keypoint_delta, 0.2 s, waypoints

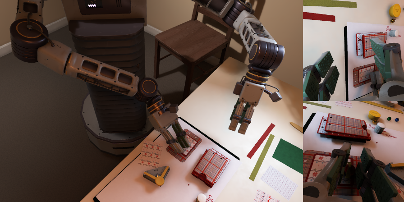R 104 698 392, 54 51 -67, -78 0 -63, 21. L 289 614 429, -21 87 -44, -36 -49 -80, 70. Camera 738, 0 76 65, 100 0 0

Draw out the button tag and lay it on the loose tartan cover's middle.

R501500500512500510488500491 L500500500
